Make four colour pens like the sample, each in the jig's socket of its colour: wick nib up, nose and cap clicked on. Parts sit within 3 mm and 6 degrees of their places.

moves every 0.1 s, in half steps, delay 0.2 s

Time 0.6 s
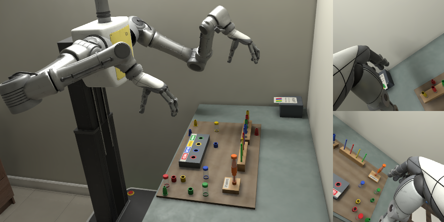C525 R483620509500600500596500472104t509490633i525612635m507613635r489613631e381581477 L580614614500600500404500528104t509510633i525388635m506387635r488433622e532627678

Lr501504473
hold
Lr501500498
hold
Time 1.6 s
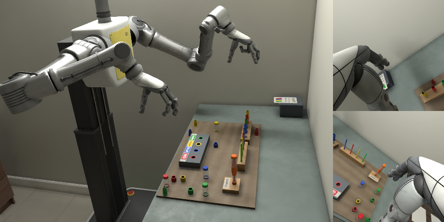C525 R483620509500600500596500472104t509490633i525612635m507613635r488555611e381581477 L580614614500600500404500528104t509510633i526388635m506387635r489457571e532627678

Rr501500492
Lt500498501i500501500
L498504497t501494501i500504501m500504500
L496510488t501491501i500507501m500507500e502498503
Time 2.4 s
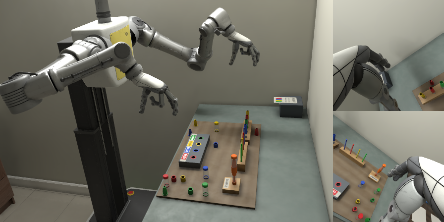C525 R483620509500600500596500472104t509490633i526612635m507613635r489543571e381581477 L580618610500600501404500529085t510499636i526398636m506396635r489457571e532626679

L495560459497508500500t501495500i500510500m500510500
L495564459499508498500t501491500i500511500m500511500
L494568462499508498500t502489500i500505500m500505500
L494568465500506500500t502489500i500504500m500505500
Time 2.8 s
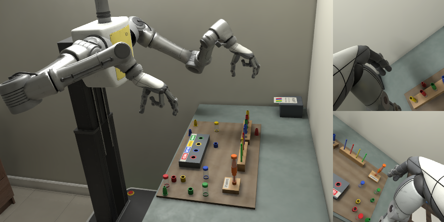C525 R483620509500600500596500472104t509490633i526612635m507613635r489543571e381581477 L579631600500600500406500534068t511494634i526411636m506410635r489457571e528632677

L494570465498506501500t500495500i500504500m500503500
L496570468497508500500t501479497i499514498m500513497r500499498
L496570471499508498500t500499500i500501500m500501500r500499500
L494570472499506498500t499500500i500498500m500499500r500500501
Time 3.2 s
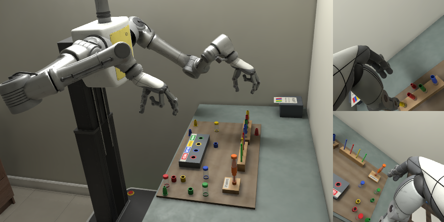C525 R483620509500600500596500472104t509490633i526612635m507613635r489543571e381581477 L578647592499600500408499539050t513483634i526418635m506417635r489457571e524638674

L497566475499506498500t499507501i500494501m500495501
L497558480499506498500i500498500
L495548484e491508494
L497534490498502501500
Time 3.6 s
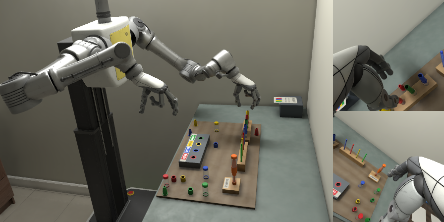C525 R483620509500600500596500472104t509490633i526612635m507613635r489543571e381581477 L578662585500600501410500544046t514480634i525418635m506418635r489457572e520642672

L498518497
L498506501
L498498501499500498500
hold
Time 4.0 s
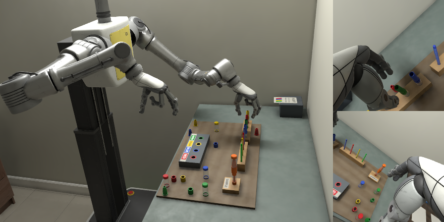C525 R483620509500600500596500472104t509490633i526612635m507613635r489543571e381581477 L578669583499600500411499545047t513481634i525418635m506418635r489457572e519643672

L498498504
hold
hold
L499496506
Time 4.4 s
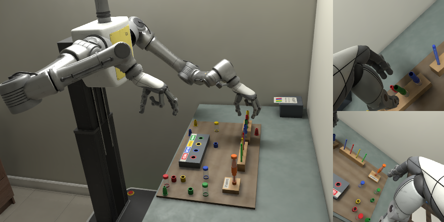C525 R483620509500600500596500472104t509490633i526612635m507613635r489543571e381581477 L578669583500600500411500545047t513481634i525418635m506418635r489457572e519643672

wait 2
L498498504
hold
L498500501t500498500i500501500m500501500
L497510500t501495500i500504500m500504500
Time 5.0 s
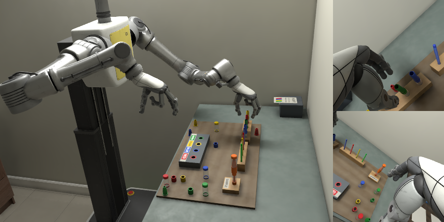C525 R483620509500600500596500472104t509490633i526612635m507613635r489543571e381581477 L578669583500600500411500545047t513481634i525418635m506418635r489457572e519643672

L499524498t501495500i500505500
L497540500t501496500i500504500m500504500
L497550500t501496500i500504500m500504500
L497550502i500504500m500504500
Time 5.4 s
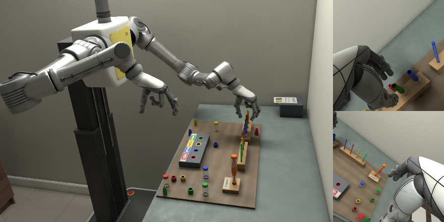C525 R483620509500600500596500472104t509490633i526612635m507613635r489543571e381581477 L578674583500600500411500545037t514476634i525422635m506422635r489457572e517645672

L498546504t501497500i500504500m500504500
L500534503t501496500i500504500m500504500
L500522503i500504500m500504500
L498510504t501496500i500504500m501504500
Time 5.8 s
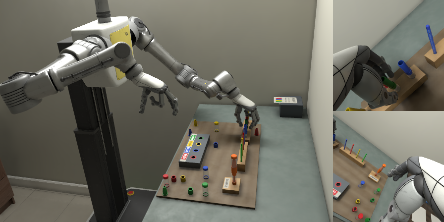C525 R483620509500600500596500472104t509490633i526612635m507613635r489543571e381581477 L577684582500600500411500545028t515472634i525427635m506427635r489457572e514648672

Lt501496500i500504500m501504500
Li500504500m500504500
Lt501497500i500504500m500504500
Lt501497500i500505500m500504500
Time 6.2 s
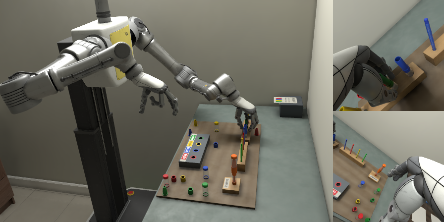C525 R483620509500600500596500472104t509490633i526612635m507613635r489543571e381581477 L577686583500600500411500545019t516467634i525432635m507432635r489457572e513648672

Lt501496500i500505500m500504500
Li500505500m500504500
Lt501496500i500505500m500504500
Lt500501500i500500499m500505500
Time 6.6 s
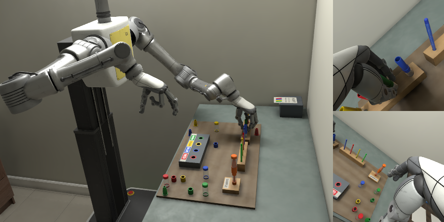C525 R483620509500600500596500472104t509490633i526612635m507613635r489543571e381581477 L577686583500600500411500545011t516464634i526437636m507437635r489457572e513648672

Lt500498499i500502499m500500499
Lt501493498i499504499m500501499r500500498
Lt501491498r500500497
Lt501493498i499504499m499503499r500500497
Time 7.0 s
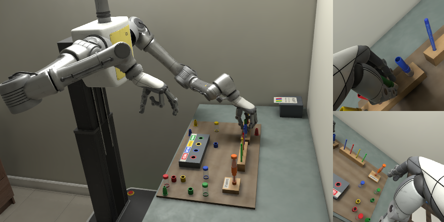C525 R483620509500600500596500472104t509490633i526612635m507613635r489543571e381581477 L577686583500600500411500545009t516464634i526438636m507438635r489457571e513648672

Lt500494498i499505498r500500497
Lr500500497
Lt500493498r500500497
L498498501t500493498r500500497
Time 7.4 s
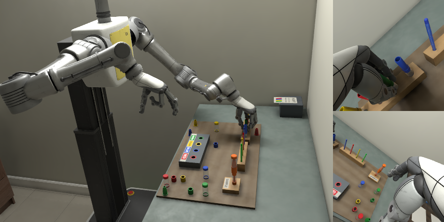C525 R483620509500600500596500472104t509490633i526612635m507613635r489543571e381581477 L577686583500600500411500545008t516463634i526439636m506439635r489457567e513648672

Lt500493498r500499497
Lt500493498i499505498r500499497
L498496501t500492498
Lt500492498r500499498
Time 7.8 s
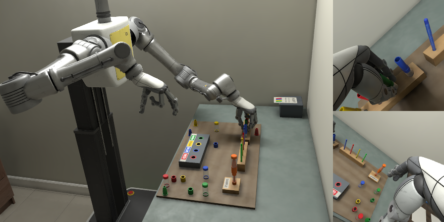C525 R483620509500600500596500472104t509490633i526612635m507613635r489543571e381581477 L577686582500600500411500545008t516463634i526439635m506439635r489456563e513648672

L498498501t500492498
L500494503t500492498i498506498r500499498
L500480503t500492498r500499499
L498466501t500492498m500503499r500499499
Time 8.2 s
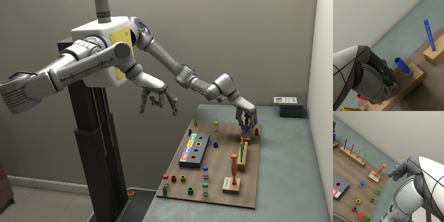C525 R483620509500600500596500472104t509490633i526612635m507613635r489543571e381581477 L577685582500600500411500545007t516463634i526438635m506439635r489455561e514648672

L497458502t500492498
L484454502500502500500t500491497
L460456499500504500500t500491497e505496504
L432464495500506500500t500491497e495506506
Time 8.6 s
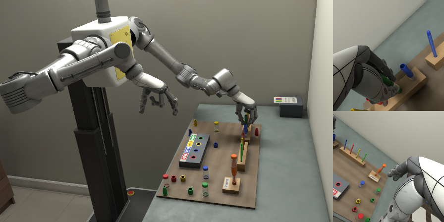C525 R483620509500600500596500472104t509490633i526612635m507613635r489543571e381581477 L576677582500600500411500546007t516463634i525438635m506440635r489454560e515647672

L411474493500508500500t499491498i499507498
L400484492500508500500t499491498
L396492489500508500500t499491498
R500498503 L396498489500510500500t499491497
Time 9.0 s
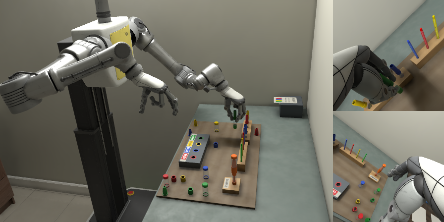C525 R483620509500600500596500472104t509490633i526612635m507613635r489543571e381581477 L559671580501600499414501550007t516463634i526439636m506440635r489454560e511651674

L399502490500510500500t499491497e481514501
L399506490500508500500t499491497e496504508
L402514492500508500500t499491497e487510502
L416518494500508503500t499491497e475518496
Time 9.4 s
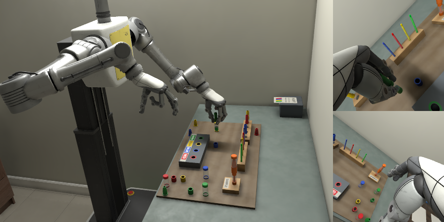C525 R483620509500600500596500472104t509490633i526612635m507613635r489543571e381581477 L537671578503600499417503556007t516463634i526439636m506440635r489454560e506654675

L442516495t499491498e476516495
L466512498500502500500t499491498
Lt499491498
L497500502t499491497
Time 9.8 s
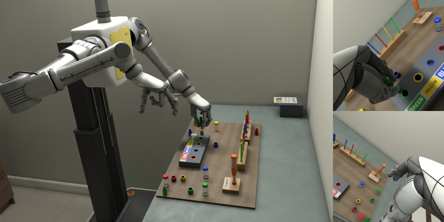C525 R483620509500600500596500472104t509490633i526612635m507613635r489543571e381581477 L523675576502600499419503559007t516463634i526439636m506440635r489454560e502658674

Lt499491497
Lt499491497
L497500502t498491497
L497504502t498491497
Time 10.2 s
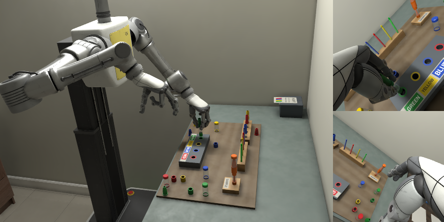C525 R483620509500600500596500472104t509490633i526612635m507613635r489543571e381581477 L523675576502600499419502559007t516463634i526439636m506440635r489454560e501658674

L497508502t498491497
L498510504t498491497
L498510504t498491497
L500510503t498491497
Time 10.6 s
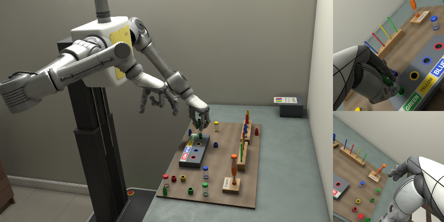C525 R483620509500600500596500472104t509490633i526612635m507613635r489543571e381581477 L523677576502600499419502559007t516463634i526439636m506440635r489454560e501659675

L498510501t498491498
L498510501t498491498m501502499
L498510504t498491497
L498510504t498491497
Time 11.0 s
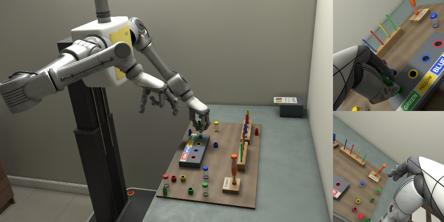C525 R483620509500600500596500472104t509490633i526612635m507613635r489543571e381581477 L523680576502600499419502559007t516463634i526439636m506440635r489454560e500659675

L500508503t498491497
L498508501t498491497
Lt498491497
Lt498491497
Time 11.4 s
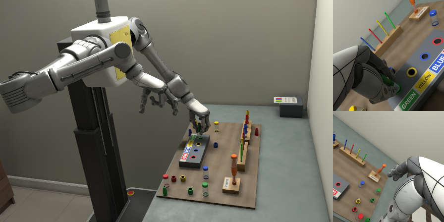C525 R483620509500600500596500472104t509490633i526612635m507613635r489543571e381581477 L523682576502600499419502559007t516463634i526439636m507439635r489454560e499660676

Lt498491497
Lt498491497
Lt498493498i499505498m500502499
L500500503t499498500i500502500m500501500
Lt500501500i500499500m500499500
hold
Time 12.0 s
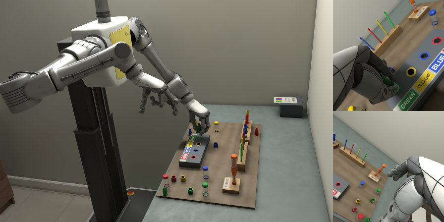C525 R483620509500600500596500472104t509490633i526612635m507613635r489543571e381581477 L523682576502600499419502559008t516463634i526438636m507439635r489454560e499660676

Li500499500m500499500
Lt500501500i500499500m500499500
Lt500503500i500497500m500496500
L500484503t499506500i500491499m500490500r500501503
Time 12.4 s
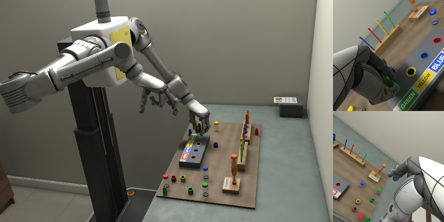C525 R483620509500600500596500472104t509490633i526612635m507613635r489543571e381581477 L523682576502600499419502559011t516465634i526437636m507438635r489454560e499660676

L498466501t499509500i499489499m500489500r500502506
L498440501t498511500i499488500m500489500r500502508e527482483
L500424503t498511500i500490500m500490500r500502507e554460483
L510434503t499508500i500492500m500491500r500501505e554458485
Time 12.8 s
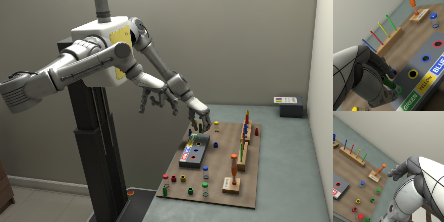C525 R483620509500600500596500472104t509490633i526612635m507613635r489543571e381581477 L523675576502600498419503559032t515474634i525425635m507426635r489456566e502658674

L524456500t499504500e538470487
L554474495501502502500t500501500
L584486493
L599496492
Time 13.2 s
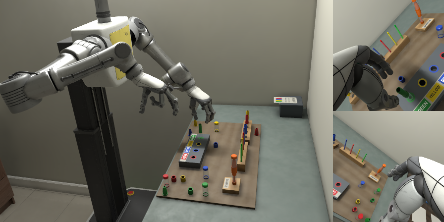C525 R483620509500600500596500472104t509490633i526612635m507613635r489543571e381581477 L529665575502600499420502559047t513481634i526418635m507417635r489457571e511650672

L603502492500500500500e524476492
L603506492
L603510492498502501500
L599512492
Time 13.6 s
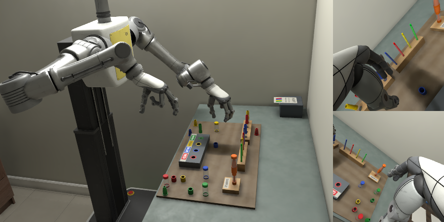C525 R483620509500600500596500472104t509490633i526612635m507613635r489543571e381581477 L552665573500600500420500560047t513481634i525418635m507417635r489457571e517644671

L592514494500500500500
L571510495
L543506498
L518504501
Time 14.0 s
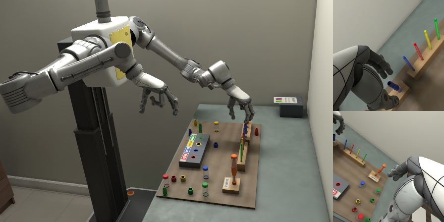C525 R483620509500600500596500472104t509490633i526612635m507613635r489543571e381581477 L571668571499600501420499560047t513481634i525417635m507417635r489457571e523638668

hold
hold
L500498503
L500502503t500497500i500501500m499501500
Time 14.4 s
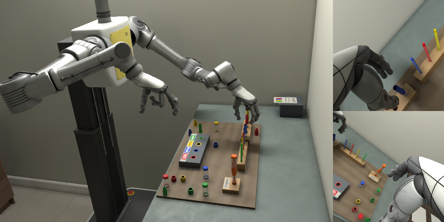C525 R483620509500600500596500472104t509490633i526612635m507613635r489543571e381581477 L574669571499600500420499560047t513481634i525417635m507417635r489457571e523638668

L500512503t501494500i500505500m499505500
L498526501
L497540502t501495500i500504500m500504500
L498550504t501496500i500504500m500504500
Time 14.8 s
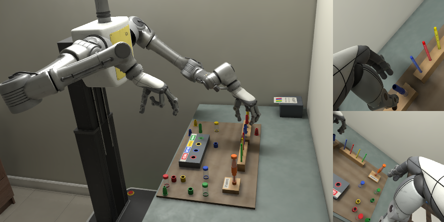C525 R483620509500600500596500472104t509490633i526612635m507613635r489543571e381581477 L574672571500600500420499560039t514476634i525421635m506421635r489457571e522639668

L498550504t501496500i500504500m500504500
L500544503t501496500i500504500m500504500
L500532503t501496500i500504500m500504500e496504498
L497518502t501496500i500504500m500504500
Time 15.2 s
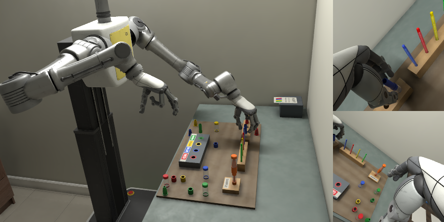C525 R483620509500600500596500472104t509490633i526612635m507613635r489543571e381581477 L574683571499600500420499560029t515471634i525426635m506426635r489457571e519642667

L498508504t501496500i500504500m500504500
Lt501496500i500504500m500504500
L500498503t501496500i500504500m500504500
Lt501496500i500504500m500504500
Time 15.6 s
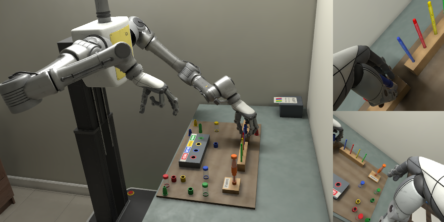C525 R483620509500600500596500472104t509490633i526612635m507613635r489543571e381581477 L574686571500600500420500560019t516467634i525431635m506431635r489457571e519643668

Lt501496500i500504500m500504500
Lt501496500i500505500m500504500
Lt501496500i500505500m500504500
Lt500501500i500500499m500505500
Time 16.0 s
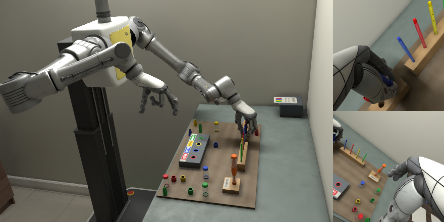C525 R483620509500600500596500472104t509490633i526612635m507613635r489543571e381581477 L574686571500600500420500560010t516462634i526436636m506436635r489457571e519643668

Lt500497499i500501499m500500499
Lt501492498i499503499m500501499r500500499
Lt501490498r500500497
Lt501494498m500502499
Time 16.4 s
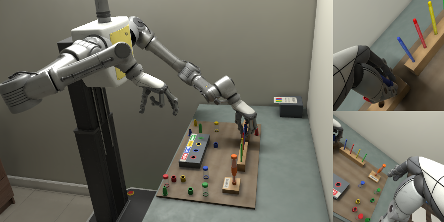C525 R483620509500600500596500472104t509490633i526612635m507613635r489543571e381581477 L574686571500600500420500560009t516462634i526437635m506437635r489457571e519643668

Lt500494498i499505499m500503499r500500497
Lt500494498r500500497
L498496501t500493498r500500497
L498482501t500493498r500499497
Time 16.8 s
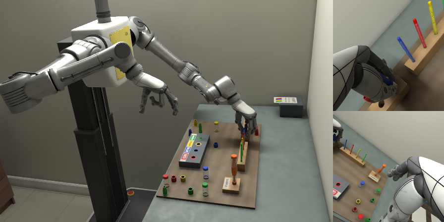C525 R483620509500600500596500472104t509490633i526612635m507613635r489543571e381581477 L574686571500600500420500560008t517461634i526437636m506437635r489457567e519643668

L497468502t500493498m500503498r500499497
L497458502t500493498
L488452501t500492498r500499498
L460454489t500492498i499505498m500503499r500499498
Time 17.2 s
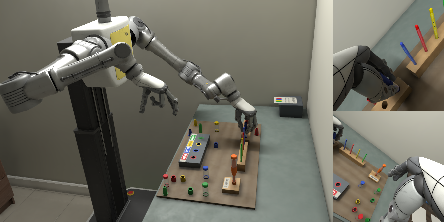C525 R483620509500600500596500472104t509490633i526612635m507613635r489543571e381581477 L574680571500600500420500560008t517461634i526437636m507437635r489456563e520641668

L428462476t500492497r500499498
L406474470t500491497m500504499r500499499
L395484468499500498500t500491497i499505498r500499499
L392492465t500491497e470522470
